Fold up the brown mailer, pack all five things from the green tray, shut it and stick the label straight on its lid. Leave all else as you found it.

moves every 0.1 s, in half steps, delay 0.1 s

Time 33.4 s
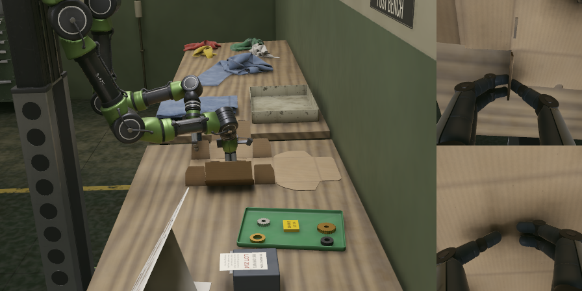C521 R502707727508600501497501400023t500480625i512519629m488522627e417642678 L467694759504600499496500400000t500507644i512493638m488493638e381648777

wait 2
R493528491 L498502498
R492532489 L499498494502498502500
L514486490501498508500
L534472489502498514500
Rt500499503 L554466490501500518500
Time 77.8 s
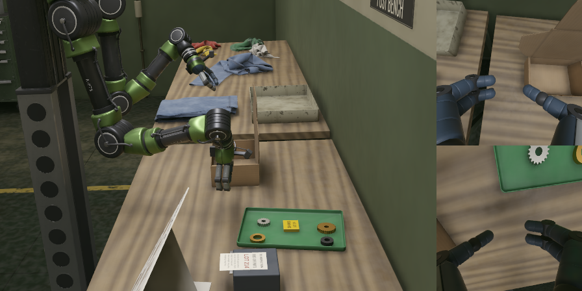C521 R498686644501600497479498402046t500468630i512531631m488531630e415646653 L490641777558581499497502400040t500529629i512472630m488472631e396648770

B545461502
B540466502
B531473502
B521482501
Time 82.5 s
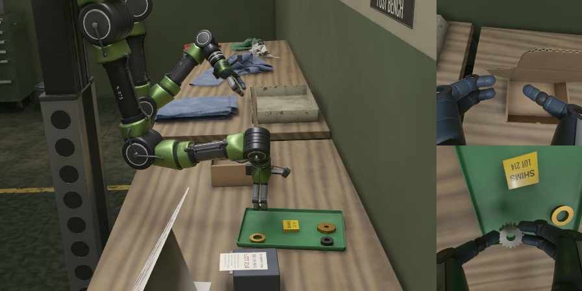C521 R521692629501600500480500402029t500477627i512522631m488525630e435647635 L514641756558582500497502400040t500529629i512472630m488472631e418648749

R441456657503512494500
R437458659505512493500i500488494m500486495
R435462658508512489500
R435466660510514485500
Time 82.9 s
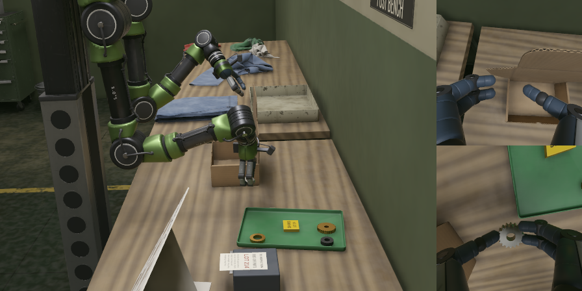C521 R513684654503600499474500403029t500477627i512522631m488525630e423648639 L514641756558582500497502400040t500529629i512472630m488472631e418648749

R443472662510516483500
R454480667508518485500
R472490670506520489500
R487500674501520494500
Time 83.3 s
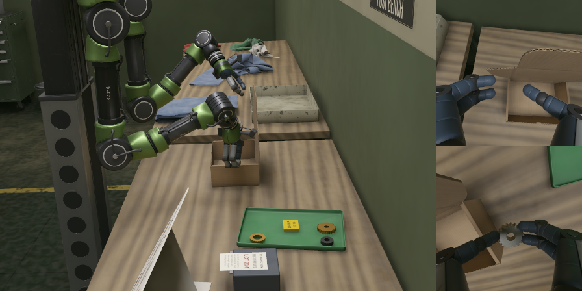C521 R504679680511599502466505406029t500477627i512522631m488525631e412648638 L514641756558582500497502400040t500529629i512472630m488472631e418648749

R503508676498520500500
R513512678493520503500
R518530660493520505500t500513495i500487493
R516558630493516505500
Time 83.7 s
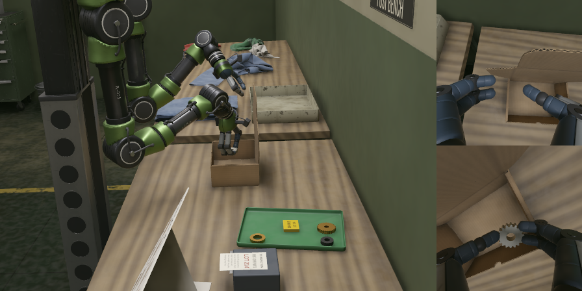C521 R503680708512599499456504410029t500477627i512522631m488525631e422648642 L514641756558582500497502400040t500529629i512472630m488472631e418648749

R512590587495510503500
R506614545
R502616516
R500598502
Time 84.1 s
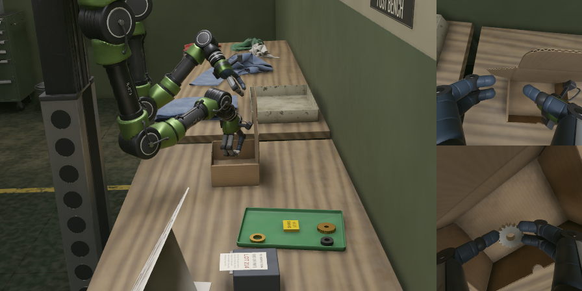C521 R505692725509599494449500414029t500477628i512521631m488525631e431646652 L514641756558582500497502400040t500529629i512472630m488472631e418648749

R500570498
R500540498
hold
R498506498
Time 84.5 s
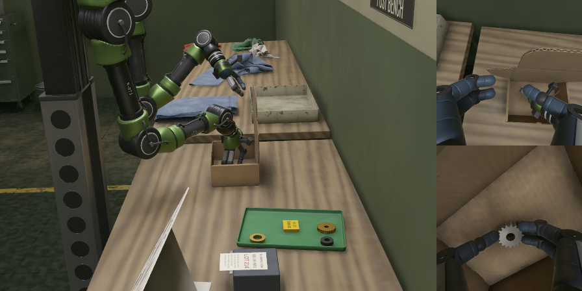C521 R505706726509599494449500414029t500477628i512521631m488525631e431646652 L514641756558582500497502400040t500529629i512472630m488472631e418648749

hold
hold
hold
Rt500510496i500490494m500490496
Rt500503499i500497498m500496499
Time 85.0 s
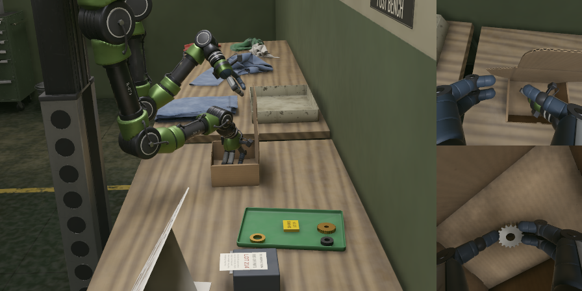C521 R505706726509599495449500414029t500477628i512521631m488525631e431646652 L514641756558582500497502400040t500529629i512472630m488472631e418648749

R498498500t500499500i500501500m500501500
R498492500t500498499i500502500m500502500
R498472500t500498499i500504500m500504500
R498444500t500497500i500505500m500504500
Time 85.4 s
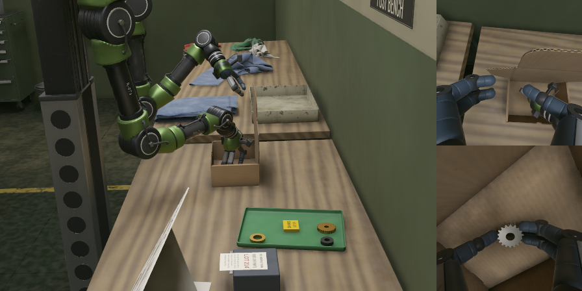C521 R505706726509599495449500414033t500474628i512523631m488527631e431646652 L514641756558582500497502400040t500529629i512472630m488472631e418648749

R498412500t500494501i500508500m500505500
R497390493t500495501m500503500
R494384469
R491396436502496498500
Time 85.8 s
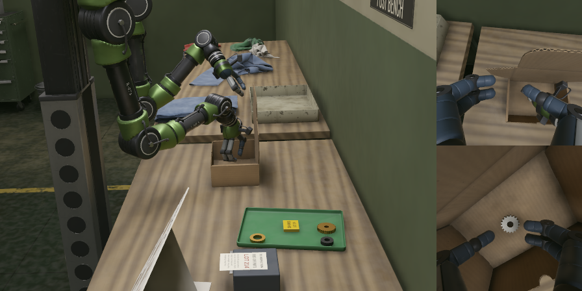C521 R505692726510599495450501414044t500469629i512530631m488531631e430646652 L514641756558582500497502400040t500529629i512472630m488472631e418648749

R485426393502494498500
R482456360504492499500
R483478338504492499500
R490490331506492499500
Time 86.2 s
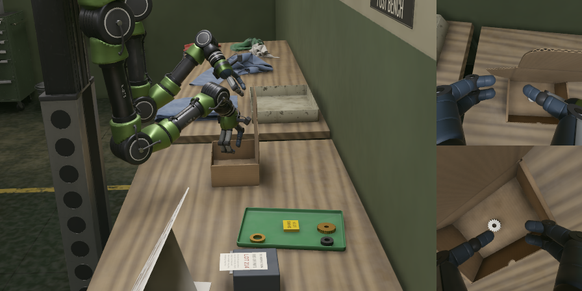C521 R503680709511599497452503412045t500468629i512531631m488531631e425648645 L514641756558582500497502400040t500529629i512472630m488472631e418648749

R500494328506494499500
R514498330508498501500
R532504333508504501500
R549508337508508503500
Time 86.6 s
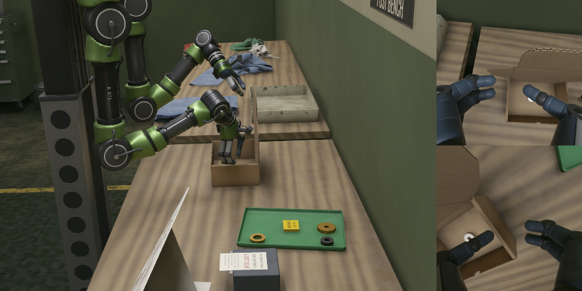C521 R504679681511599502455507411045t500468629i512531631m488531631e412648637 L514641756558581500497502400040t500529629i512472630m488472631e418648749

R568514346508514503500
R585516355507516505500
R602520365505520507500
R615522371503522507500
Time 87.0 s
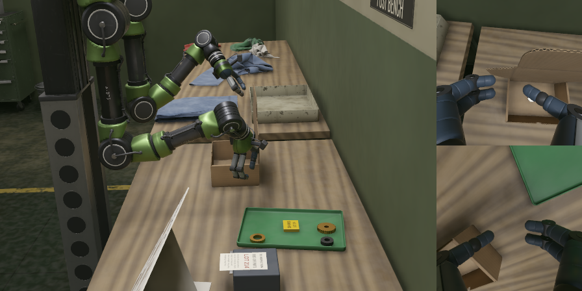C521 R515682657509599507449511415045t500468629i512531631m488531631e415648639 L514641756558582500497502400040t500529629i512472630m488472631e418648749

R622522378501524508500
R628522385499526508500
R629520389497526508500
R631518391495526505500
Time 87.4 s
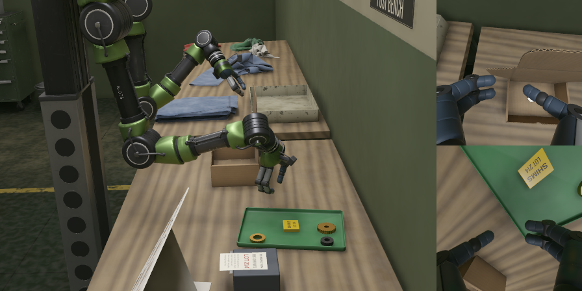C521 R535686637505600508437509422045t500468629i512531631m488531631e435647636 L514641756558582500497502400040t500529629i512472630m488472631e418648749

R629518391493524505500
R624516393491522505500
R615514399489520505500
R604510410489518505500
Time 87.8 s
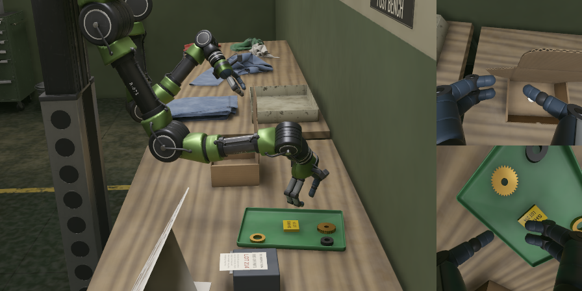C521 R556689620502600504428504431045t500468629i512531631m488531631e456640629 L514641756558582500497502400040t500529629i512472630m488472631e418648749

R574506436
R544502462494508501500
R519500482
R507498495498502498500
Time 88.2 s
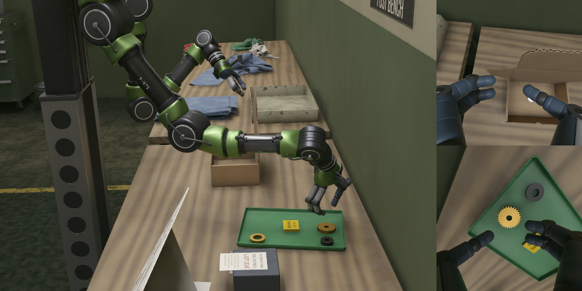C521 R567690609499600501423500436045t500468629i512531631m488531631e471630623 L514641756558582500497502400040t500529629i512472630m488472631e418648749

hold
hold
R498500502
hold
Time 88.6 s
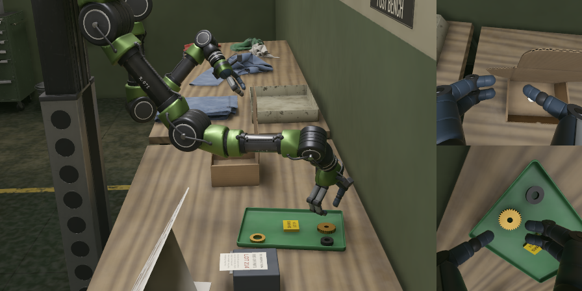C521 R568690609500600500423500436045t500468629i512531631m488531631e472630623 L514641756558582500497502400040t500529629i512472630m488472631e418648749

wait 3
R498498502
hold
hold
R497508504500494500500t500491510i500508510m500508510
R495518505500486500500t500492513i500507512m500507512
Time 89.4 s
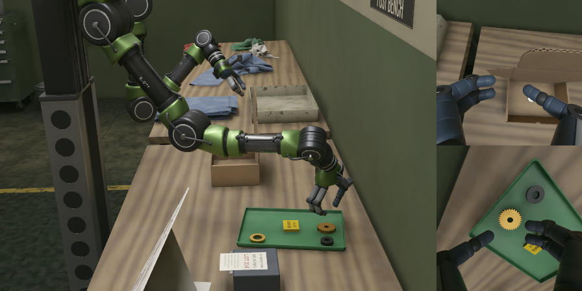C521 R568691609500600500423500436046t500468629i512531631m488531631e471630623 L514641756558582500497502400040t500529629i512472630m488472631e418648749

R493532507500478500500
R493542505500474500500t500495506i500505506m500505506
R495552505500478500500
R495556503500484500500
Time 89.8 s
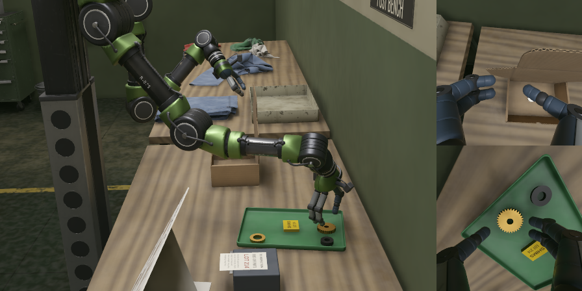C521 R567696610500600500431500428065t500458642i512541644m488541644e473629623 L514641756558582500497502400040t500529629i512472630m488472631e418648749

R497544504
R498528502
R498510500500498498500
Ri500499500
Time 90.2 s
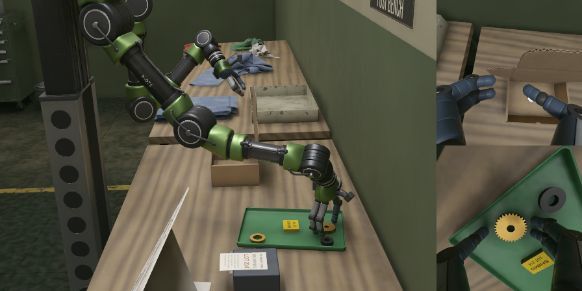C521 R567703610500600500434500424069t500457643i512543645m488543645e475627622 L514641756558582500497502400040t500529629i512472630m488472631e418648749

hold
R498504500500500500500
Ri500499500
hold
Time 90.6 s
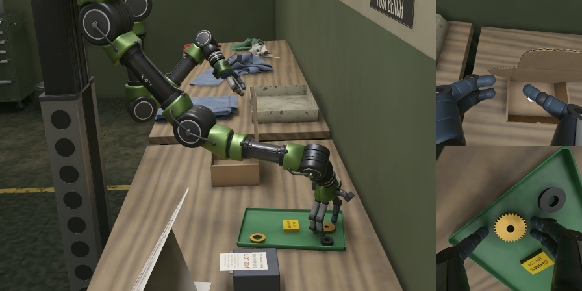C521 R567703610500600500435500424068t500457643i512543644m488542644e475627622 L514641756558581500497502400040t500529629i512472630m488472631e418648749

hold
R496510501t500508489i500491489m500491489
R496518501t500512486i500488486m500488486
R498524502t500511488i500489488m500489488
R498520500t500510495i500503501m500491495
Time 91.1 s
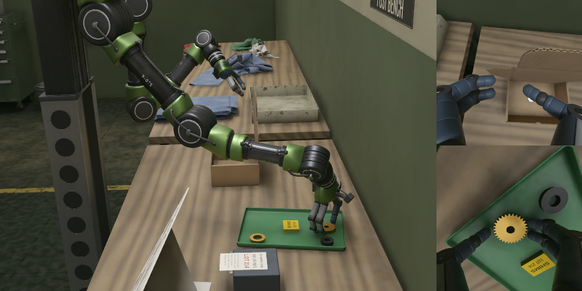C521 R567704610500600500435500424053t500464635i512534636m488534636e475627622 L514641756558582500497502400040t500529629i512472630m488472631e418648749

R498514500t500504500i500498501m500499501
Rt500509499i500492499m500495501
Rt500514495i500487497m500490498
hold
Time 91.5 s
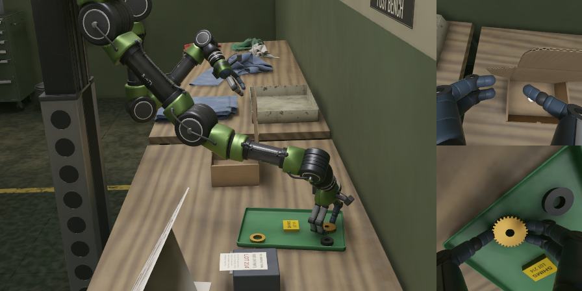C521 R568706611501600500435500424045t500469631i512532633m488531633e477625621 L513641756558581500497502400040t500529629i512472630m488472631e418648749

Rt500516491i500485493m500487493
hold
Rt500515492
hold
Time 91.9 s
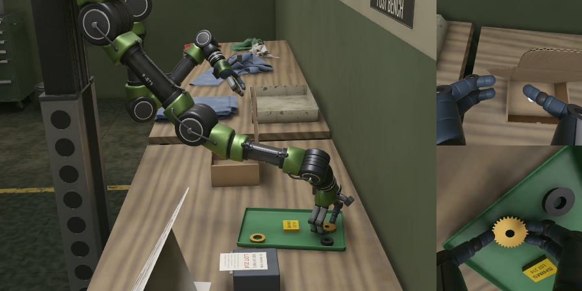C521 R568706610501600500435500424043t500470629i512531631m488530631e477625621 L514641756558582500497502400040t500529629i512472630m488472631e418648749

hold
R496488501
R494466501
R491430505500498500500
R480402513502496498500
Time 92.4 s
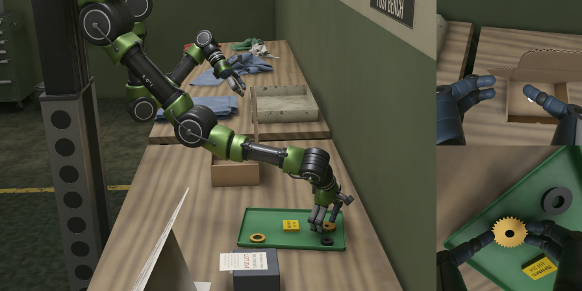C521 R567704610500600500435500424043t500470628i512531630m488529630e476626622 L514641756558582500497502400040t500529629i512472630m488472631e418648749

R446402537505490495500
R408418564510482489500
R383440586512476486500
R373452599512472484500
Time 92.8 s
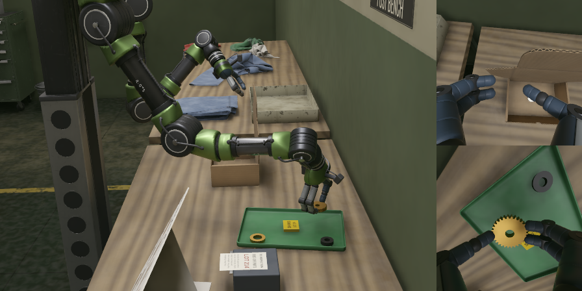C521 R559690617504600503440505420043t500470628i512531630m488529630e465634625 L514641756558582500497502400040t500529629i512472630m488472631e418648749

R372458605510470483500t500515495i500487496
R375460611508468483500
R380462618507466483500
R385464623503464480500
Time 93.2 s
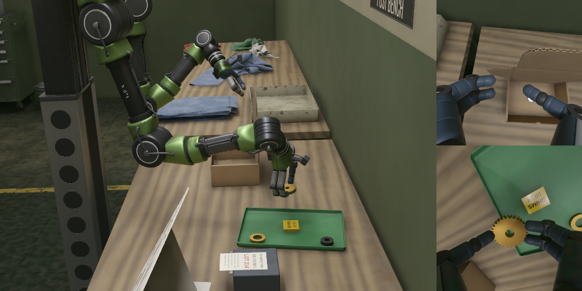C521 R539683634513599510455515412043t500469629i512531631m488529630e443644633 L514641756558582500497502400040t500529629i512472630m488472631e418648749

R393466628501464480500
R398468635499462480500
R407472640495462479500
R417476646493460479500
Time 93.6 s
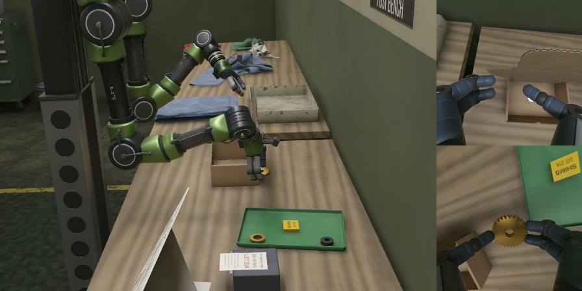C521 R522677655522597513475518405043t500469629i512531631m488529630e424648639 L514641756558582500497502400040t500529629i512472630m488472631e418648749

R426480651491456480500
R435484656488454484500
R447488660486452486500
R458494664484450488500
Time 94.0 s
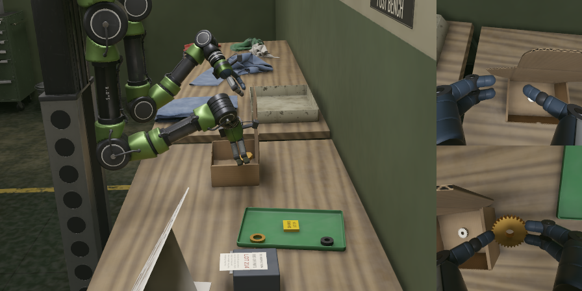C521 R510674679529595513500513401043t500469629i512531631m488529630e413648639 L514641756558582500497502400040t500529629i512472630m488472631e418648749

R470498665485446492500
R480504669484442496500
R490510670486440502500
R498516669485438506500
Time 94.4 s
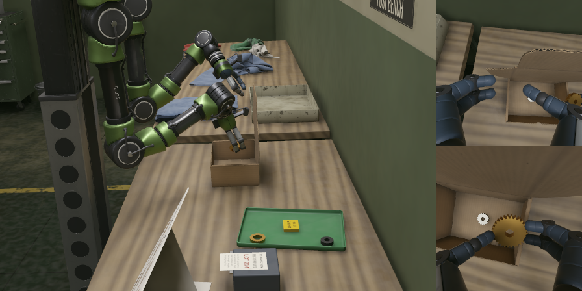C521 R506675705530595512530503405043t500469629i512531631m488529630e420648640 L514641756558582500497502400040t500529629i512472630m488472631e418648749

R507522667486436510500
R512532657490438513500
R512558625494448513500
R510586588497464510500
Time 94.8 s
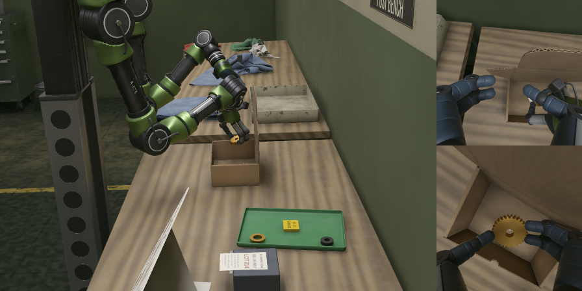C521 R507679731521597513560498420043t500469629i512531631m488529630e438645655 L514641756558582500497502400040t500529629i512472630m488472631e418648749

R503610547499480506500
R501618520
R497604504
R498580500
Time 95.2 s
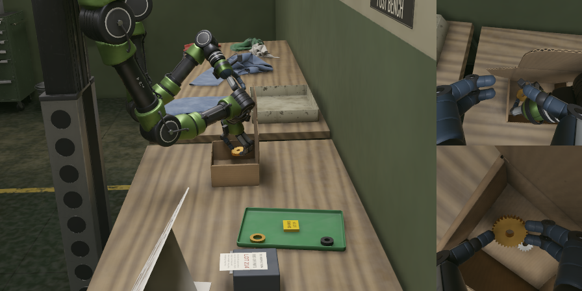C521 R507696740515598514570500428043t500469629i512531631m488529630e445641663 L514641756558582500497502400040t500529629i512472630m488472631e418648749

R500550500
R500526500
hold
Rt500514495m500487494
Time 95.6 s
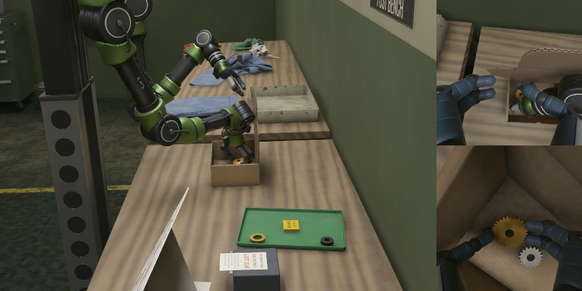C521 R508705740515598514570500428043t500469629i512531631m488529630e446641663 L514641756558582500497502400040t500529629i512472630m488472631e418648749

hold
hold
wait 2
R499498496
hold
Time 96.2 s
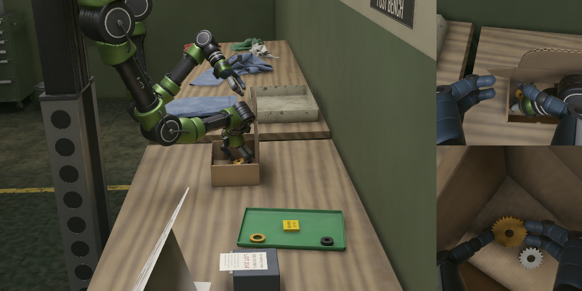C521 R508705740515598515570500428043t500469629i512530631m488529630e446641663 L514641756558582500497502400040t500529629i512472630m488472631e418648749

hold
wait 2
Rt500508497i500494498m500493497
R498496498t500501500i500499500m500499500
Rt500498500i500501500m500501500
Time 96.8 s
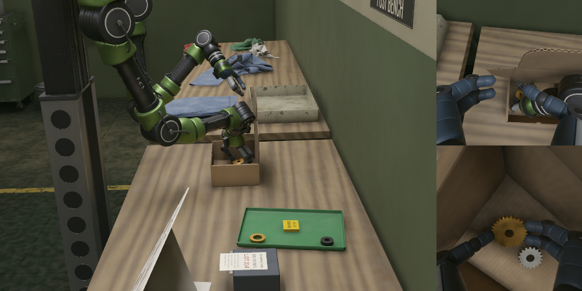C521 R508705740515598515570500428044t500469629i512530631m488529630e446641663 L514641756558582500497502400040t500529629i512472630m488472631e418648749

R498490498t500497502i500502502m500503501
R498472498t500497504i500504504m500504504
R498446498t500494508i500507509m500508509
R498414500t500495507i500505507m500507508
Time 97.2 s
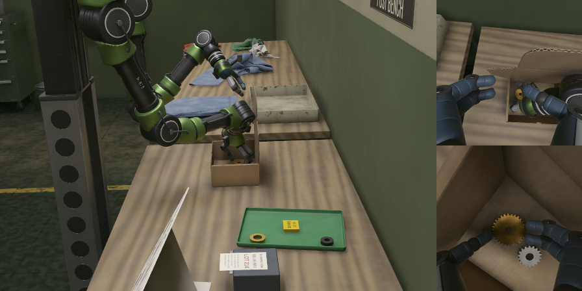C521 R508704740515598515570500428049t500466631i512533633m488532631e446641663 L514641756558582500497502400040t500529629i512472630m488472631e418648749

R497390495i500503504
R493382475500508500500
R488388446502520498500
R481416404505538497500
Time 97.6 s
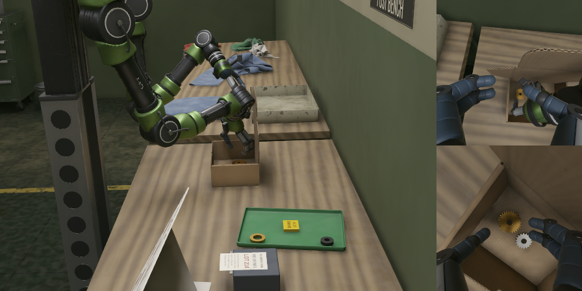C521 R507688739516598515569500428061t500461638i512539639m488539639e445641662 L514641756558582500497502400040t500529629i512472630m488472631e418648749

R476442369509554495500
R478464345511564495500
R483474334512568498500
R494482331512570500500
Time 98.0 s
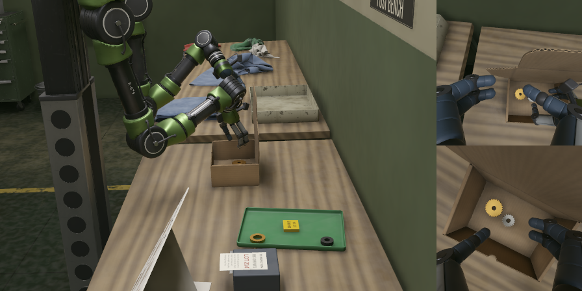C521 R505677721521597514549502413061t500461638i512539639m488539639e433646650 L514641756558582500497502400040t500529629i512472630m488472631e418648749

R504490331512572500500
R516498333512572502500
R526504334512572504500
R536508335511572506500
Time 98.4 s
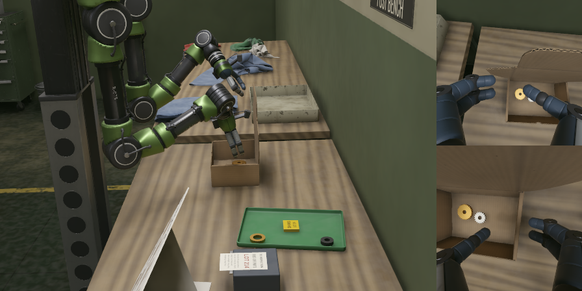C521 R505674694526596512512509401061t500461638i512539639m488539639e417648639 L514641756558582500497502400040t500529629i512472630m488472631e418648749

R546514337511572508500
R555518340509572509500
R563522343509570509500
R570524348508570511500
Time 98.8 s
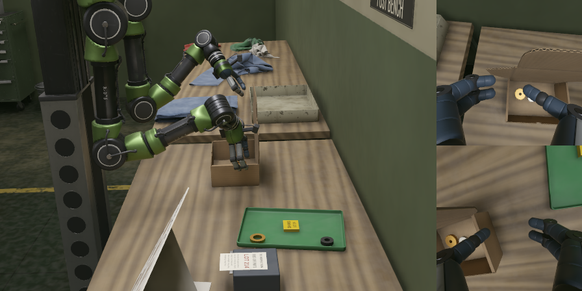C521 R512676668526596509473516405061t500461638i512539639m488539639e410648639 L514641756558582500497502400040t500529629i512472630m488472631e418648749

R576526351508568511500
R583528354508568513500
R587530355506568515500
R593530358506566515500
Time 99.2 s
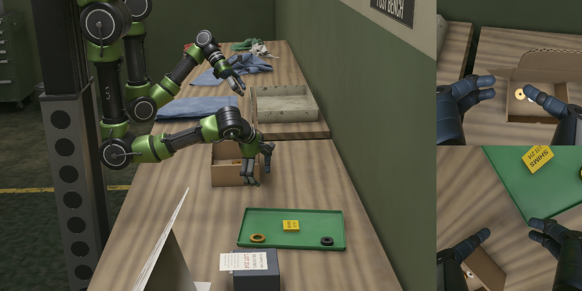C521 R524680645521598505439518423061t500461638i512539639m488539639e418648639 L514641756558582500497502400040t500529629i512472630m488472631e418648749

R597528360504566515500
R598528365504564515500
R600526365502564516500
R602524369502564516500
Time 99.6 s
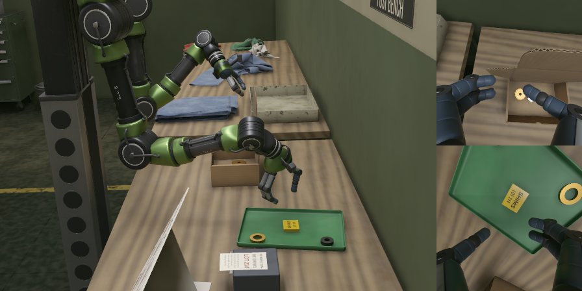C521 R540685622514599502414513451061t500461638i512539639m488539639e435647635 L514641756558582500497502400040t500529629i512472630m488472631e418648749

R601522371500562516500
R596518380500558514500
R586516393500552512500
R562510422499538508500
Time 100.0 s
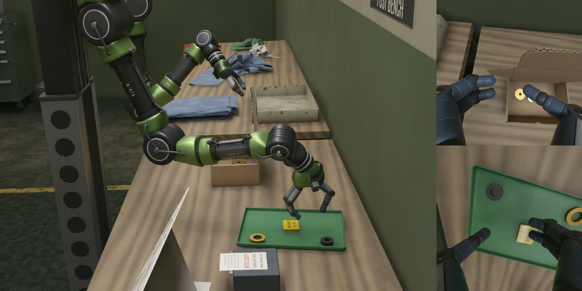C521 R556689601504600501401504483061t500461638i512539639m488539639e455640627 L514641756558582500497502400040t500529629i512472630m488472631e418648749

R537506453497524504500
hold
R503498492498504500500
hold
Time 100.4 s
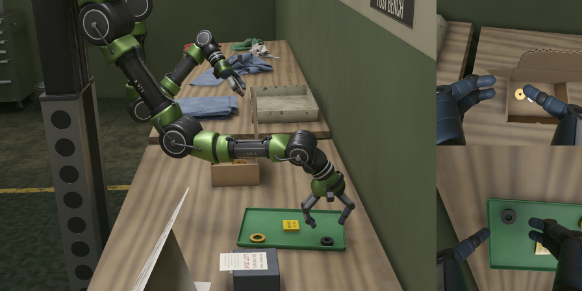C521 R564690591500600500400500500061t500461638i512539639m488539639e465634622 L514641756558582500497502400040t500529629i512472630m488472631e418648749

R498498500
hold
hold
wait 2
R497498504
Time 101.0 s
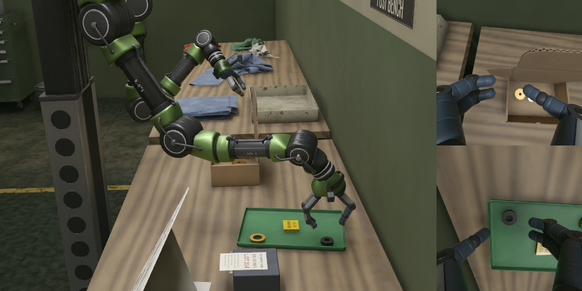C521 R564690591500600500400500501061t500461638i512539639m488539639e465633622 L514641756558582500497502400040t500529629i512472630m488472631e418648749

hold
hold
hold
hold
R494536501t500503497i500499499m500498499
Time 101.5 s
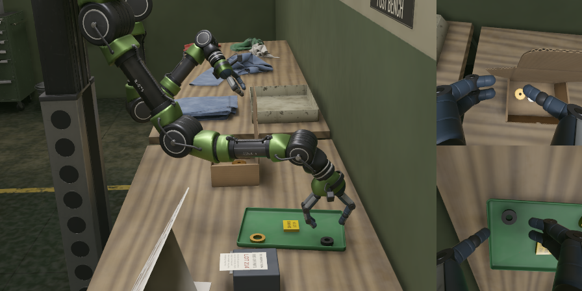C521 R564690591500600500400500501061t500461638i512539639m488539639e465634622 L514641756558582500497502400040t500529629i512472630m488472631e418648749

R492570503t500506499i500495499m500495499
R492590503t500503496i500497496m500497496
R493580503t500504499i500497499m500497499
R496554501t500510496i500493498m500493498
